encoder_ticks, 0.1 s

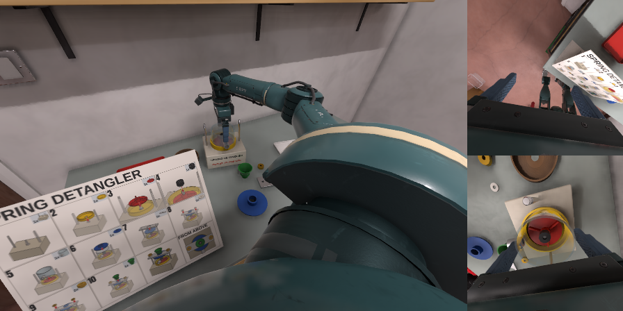R joints 73 62 -71 61 -98 90 -55, 508 -522 138, 0 1 -100, 80 -61 -1, 110. L joints 132 42 -113 89 -60 98 -137, 464 230 390, 0 0 -100, 0 -100 0, 110. Torso joints 455. Base. Head -51 41. Camera 82 -65 551, 47 -58 -66, -78 -63 0
2884,2749,1238,2737,930,3070,1422,110,3551,2520,765,3062,1369,3158,493,110,455,0,0,2048,1466,2520

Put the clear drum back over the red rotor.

2891,2751,1240,2741,929,3079,1424,110,3551,2520,765,3062,1369,3157,493,110,455,0,0,2048,1468,2519
